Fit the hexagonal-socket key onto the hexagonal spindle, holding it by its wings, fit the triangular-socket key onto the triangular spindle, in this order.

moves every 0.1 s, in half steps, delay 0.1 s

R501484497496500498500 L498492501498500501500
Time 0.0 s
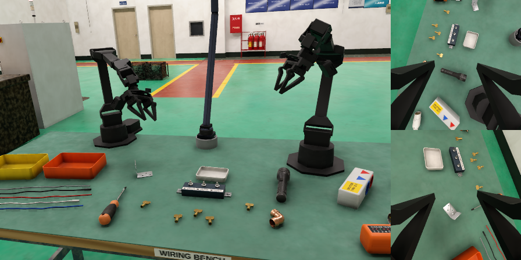C519 R458584511541578453457471414066 L566554477447585496503507600066

L496498498496508501500
L490504495491518501500
L481518486487538499500
L471534478483558499500
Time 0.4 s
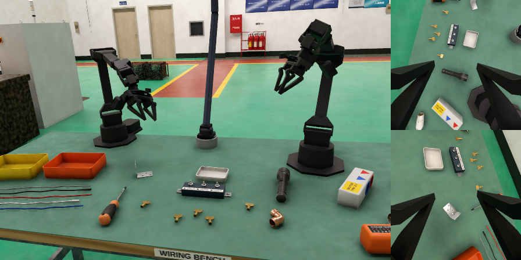C519 R458584511541578453457471414066 L565554477447585496509510599066

L463546469480576499500
L457552464476586499500
L455556460475590502500
L454556458474592507500
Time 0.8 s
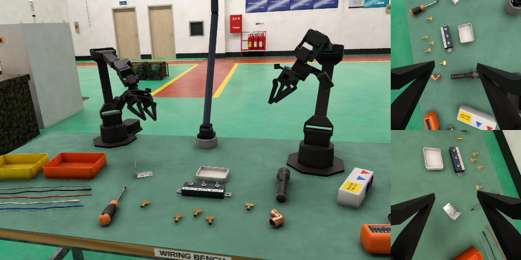C519 R458584511541578453457471414066 L560563472450586509550520584066

L453558457474592512500
L451560458475592516500
L448560457475590521500
L449560459475590524500
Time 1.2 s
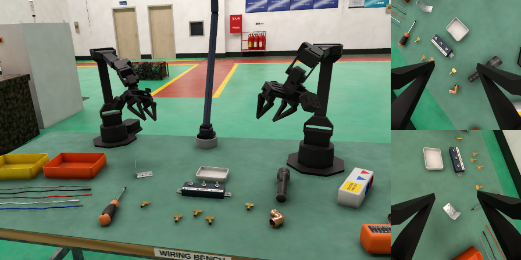C519 R458584511541578453457471414066 L554574466454586523585533542066

L449558459473588527500
L451556458472588530500
L449556459472588535500
L448556457472586537500
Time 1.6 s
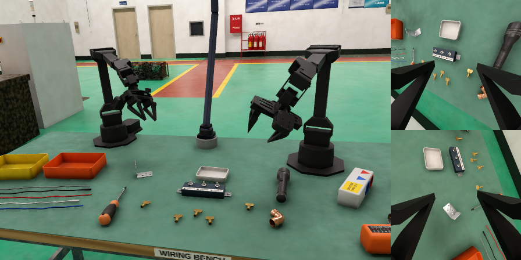C519 R458584511541578453457471414066 L547585459458584535587549489066

L447556458471584540500
L447554458470582541500
L448554457469580544500
L447554456467580545500
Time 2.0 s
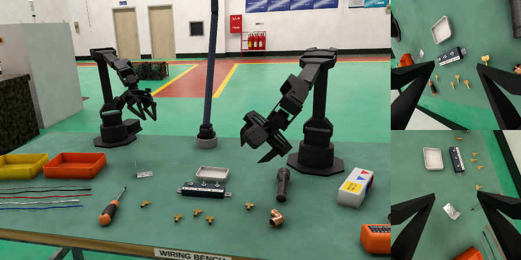C519 R458584511541578453457471414066 L539596453459581543557559443066

L449554455467578548500
L450554456465578549500
L450554456463576550500
L450554456463576553500
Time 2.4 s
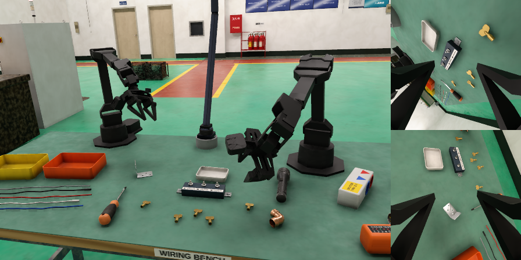C519 R458584511541578453457471414066 L532607447460578548507554416066

L448554457463574553500
L448554457461572554500
L449552459460570552500
L450548461460566552500
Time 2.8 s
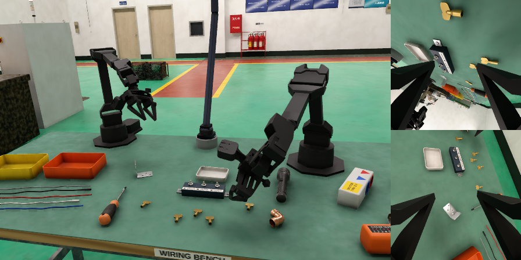C519 R458584511541578453457471414066 L526618440458576550456531416066

L457538464466556546500
L465528468474542536500
L475512476482526524500
L483500485
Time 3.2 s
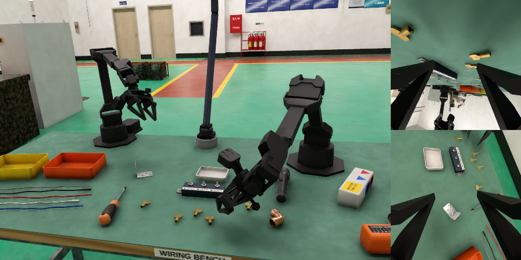C519 R458584511541578453457471414066 L520626436456575550427503432066

hold
hold
hold
L470480498493502512500
L446476502491502520500
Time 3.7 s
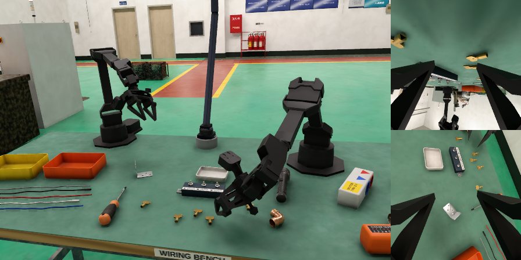C519 R458584511541578453457471414066 L520627435456575550425500434066

L405470512487502532500
L370466520487502542500
L344462528487500549500
L330458532487498554500
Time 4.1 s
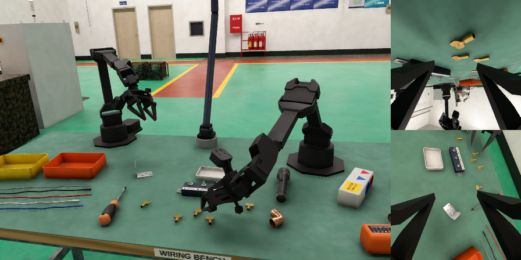C519 R458584511541578453457471414066 L506625437445569547425485436066

L325458533488496555500
L324458531487494556500
L323460529487492556500
L325460528488490555500
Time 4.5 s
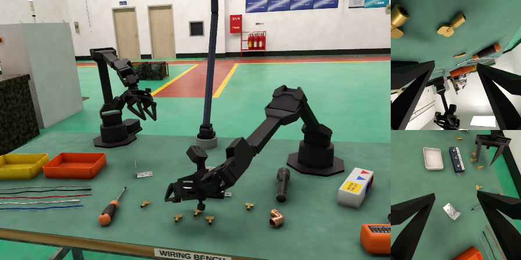C519 R458584511541578453457471414066 L479622442427554542434460437066

L332462528488488555500
L347464528489488553500
L378466525491490544500
L409466518494492535500
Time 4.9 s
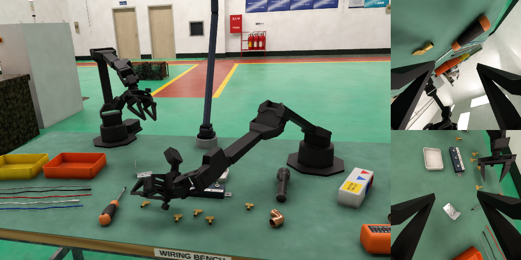C519 R458584511541578453457471414066 L454620448413534535451440437066

L445466507496494524500
L470468498
hold
hold
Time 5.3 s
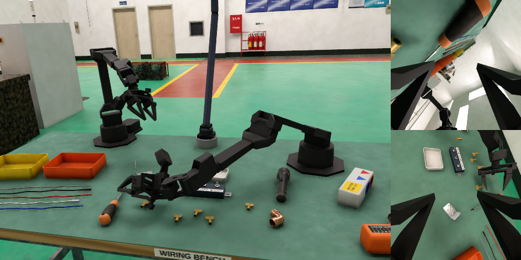C519 R458584511541578453457471414066 L445619450409525533459434437066

hold
hold
L494456499502498499472
L497440502506498491500
L500440507515494476500
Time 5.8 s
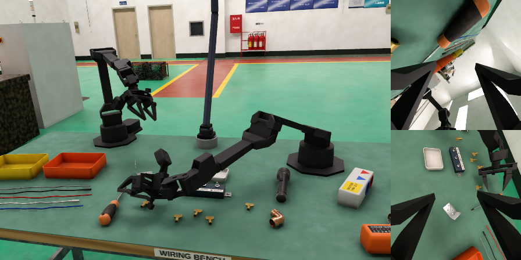C519 R458584511541578453457471414066 L445619450409526532458436435056

L502438513522490464500
L504434514527482454500
L504432514527474449500
L508436512523466447500
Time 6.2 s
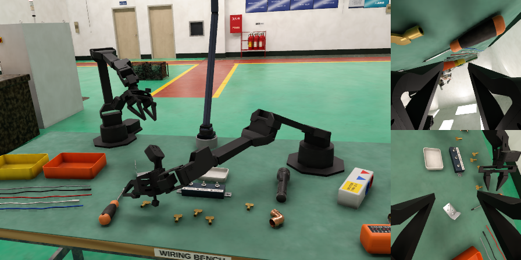C519 R458584511541578453457471414066 L447622451416544532450464421038

L508438509518458447500
L507438507515448450500
L507436507513442454500
L507436507507434460500
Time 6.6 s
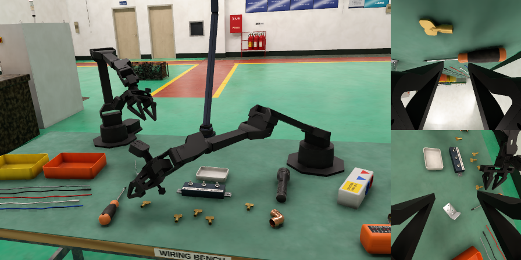C519 R458584511541578453457471414066 L449624453430568521467496406038

L509436506503428465500
L509440503498422471500
L512446504494418476500
L511446502490414485500
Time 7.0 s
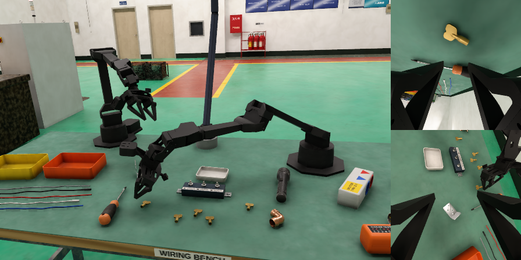C519 R458584511541578453457471414066 L452625455447585500511507401038

L511446502484412494500
L514462503480412499500
L516478502474412505500
L516476502470416512500
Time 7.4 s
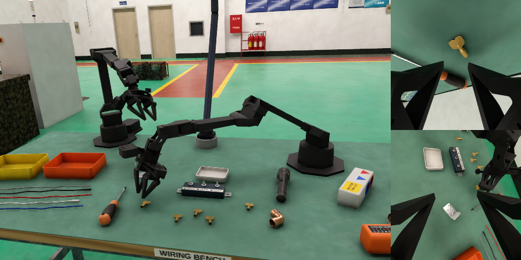C519 R458584511541578453457471414066 L455627455463588471560499420038

L512470500465420520500
L506470498466434525500
L502478499469450525500
L503498498476468518500
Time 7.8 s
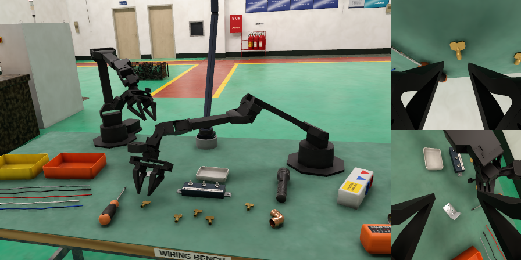C519 R458584511541578453457471414066 L457626456474578444590498456038

L502506496
L499500496492494505500
hold
hold
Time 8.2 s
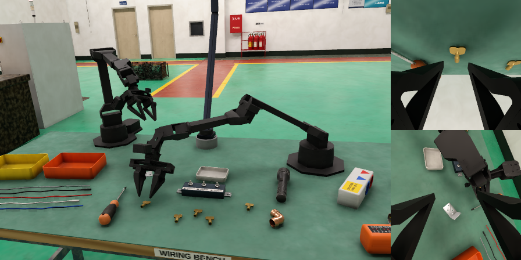C519 R458584511541578453457471414066 L458629456477573435594499466038

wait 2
L496482498497498507500
L497484499497498509500
L500502500495496508500
L501516502
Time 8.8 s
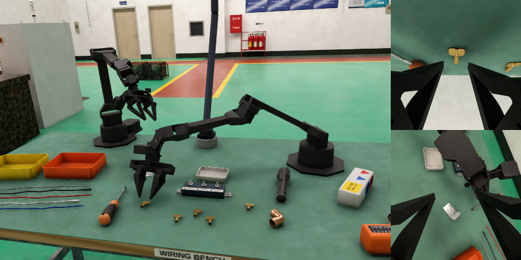C519 R458584511541578453457471414066 L459630456477572435594500467038

L498514501496500505500
L497510502
L496504501499502503463
hold
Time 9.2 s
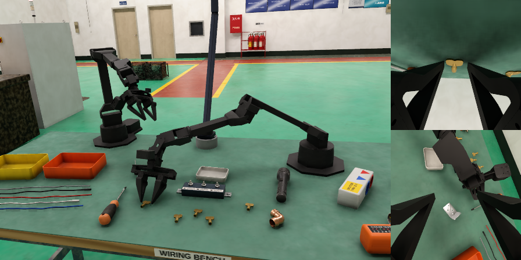C519 R458584511541578453457471414066 L459634456477571433595501468036

hold
hold
hold
hold
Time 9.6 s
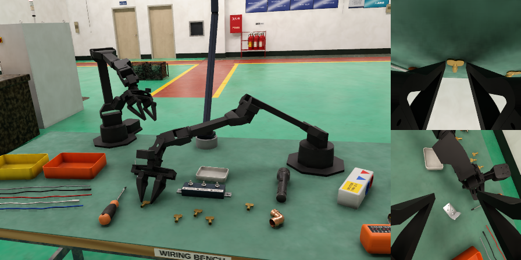C519 R458584511541578453457471414066 L459634456476570433595501468028

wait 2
L499498498
L494464499501498504500
L490426499501498509500
L490404499
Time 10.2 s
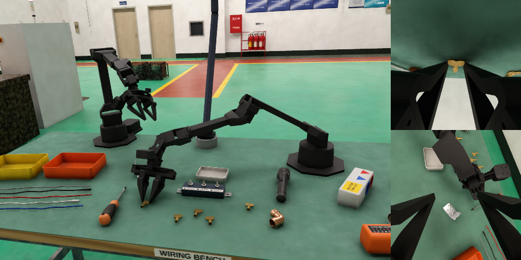C519 R458584511541578453457471414066 L459634456477571433595501468024

L487392499
L487396499
L486406497
hold
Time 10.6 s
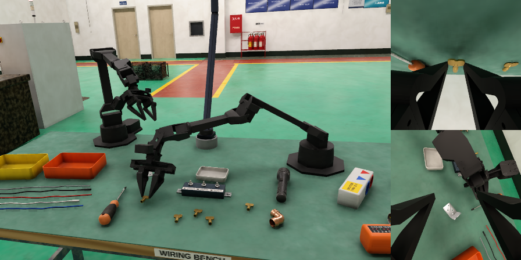C519 R458584511541578453457471414066 L459629457478572434595500468024

hold
L508442495506496506500
L532450494516490499500
L563446495535480491500
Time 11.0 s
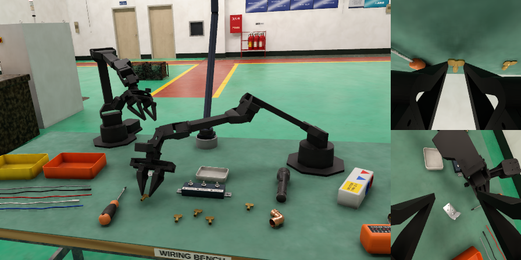C519 R458584511541578453457471414066 L460628457479573435595500469024

L590438496552472485500
L608428504567470482500
L616422513576470481500
L615422523583476481500
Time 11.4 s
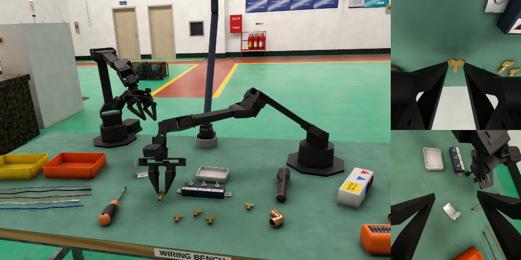C519 R458584511541578453457471414066 L474627458498591458598494481024

L611424528587482484500
L607426528589488487500
L601426527590490491500
L597424528590494496500
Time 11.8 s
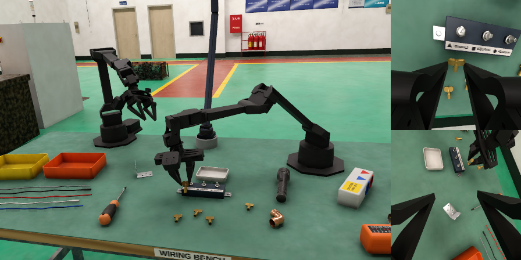C519 R458584511541578453457471414066 L493622462513599507598488487024

L592426528590496499500
L588438526591498500500
L579454522587500501500
L564468518573500505500
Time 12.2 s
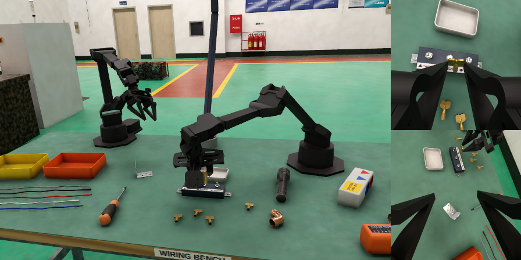C519 R458584511541578453457471414066 L509617466517582555598490484024

L546484513555500504500
L527498509534500504500
L510502505517502503500
L502502503
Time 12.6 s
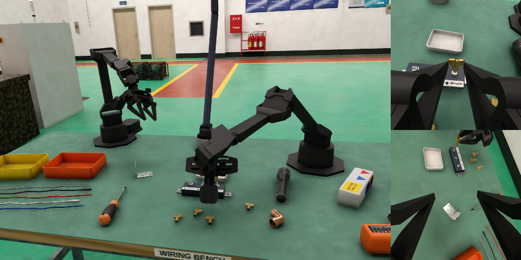C519 R458584511541578453457471414066 L516615467516563576598497482024

hold
hold
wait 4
L498482504496502505500
L496476505492504505500
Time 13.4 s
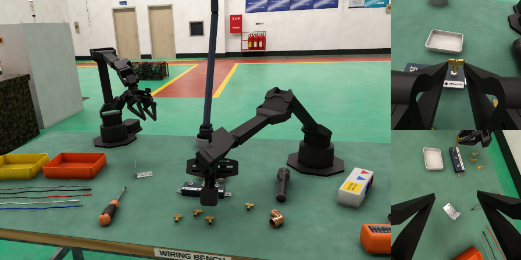C519 R458584511541578453457471414066 L517616467516562577598498481024

L494474506
L492472505490504507500
hold
L494468502
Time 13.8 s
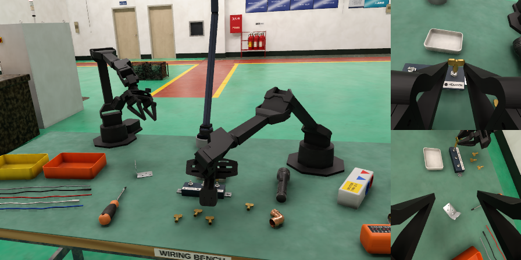C519 R458584511541578453457471414066 L516618468518563576598496480024

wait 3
L494478499496500505500
L494490499495500503500
L496496501496500501500
L497500502
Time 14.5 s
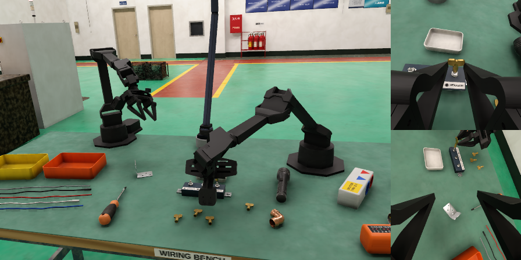C519 R458584511541578453457471414066 L516618468518563575598496480024

L498502504
L499504503
L498504501
L498506501501502502500
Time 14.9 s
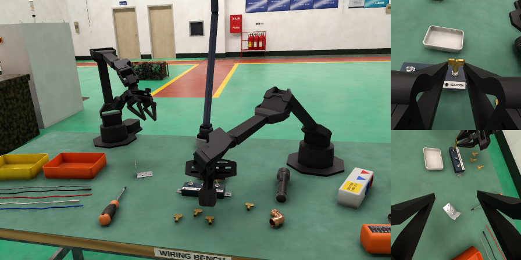C519 R458584511541578453457471414066 L516619468519564574598495480024

L498506501
L500506500500500500500
L499504498
hold
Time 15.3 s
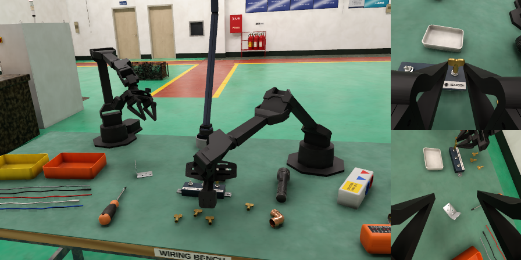C519 R458584511541578453457471414066 L516620469519564575598496479024

hold
L499488498496500505500
L499476496494500509500
L502488496494500506500
L503504498497498502500
L505510497497498499500
L502514496
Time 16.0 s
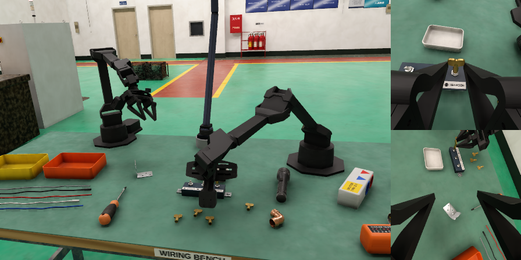C519 R458584511541578453457471414066 L517620469517564575598497479024

L502514496
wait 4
L502510496
hold
L502508499
L503506498
L505504497
L504504495
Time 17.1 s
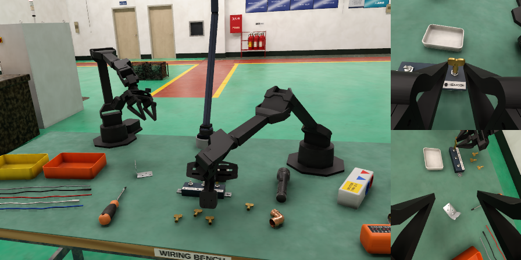C519 R458584511541578453457471414066 L517621469517564575598498480024

L504502495
L503500493
L501500494
L500500493
L498500494
hold
L498502497
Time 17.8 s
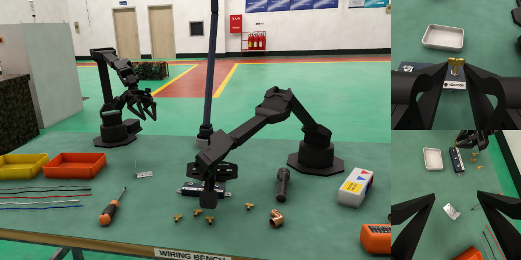C519 R458584511541578453457471414066 L517621469517564575598497480024

L497502495497500499500
L498504494
hold
L499502496
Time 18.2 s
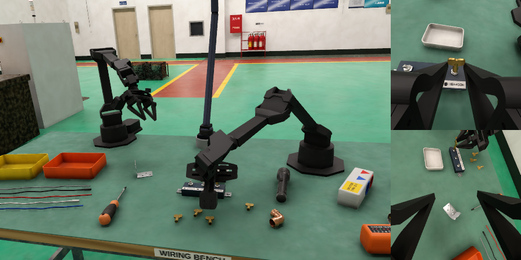C519 R458584511541578453457471414066 L517621468518564575598496480024

L498504497
hold
L498506497
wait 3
L499506498
hold
L499506496
L501504497
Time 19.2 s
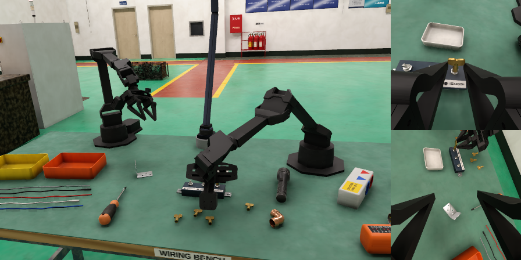C519 R458584511541578453457471414066 L517622468518564575598496480024

hold
L499504498
L496482498498500504500
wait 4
L499492498497500502500
L500498500498500501514
L500500500
hold
L500496500498500501500
